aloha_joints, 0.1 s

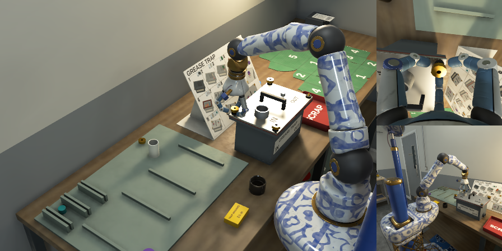R joints 37 30 27 91 -15 62 17, 528 -144 180, 0 0 -100, 92 -38 0, 38, tips 0 -27 133, 24 13 132, -23 13 132. Torso joints 577. Base. Camera -135 978 1057, 50 -64 -59, -79 -61 -1
[0.644, 0.526, 0.475, 1.596, -0.262, 1.084, 0.294, 0.27, 0.000, -0.027, 0.133, 0.024, 0.013, 0.132, -0.023, 0.013, 0.132, 0.577, 0.000, 0.000, 0.000]

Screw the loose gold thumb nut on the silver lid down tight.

[0.716, 0.549, 0.580, 1.594, -0.327, 1.098, -0.130, 0.27, 0.000, -0.027, 0.133, 0.024, 0.013, 0.132, -0.022, 0.013, 0.131, 0.576, 0.000, 0.000, 0.000]
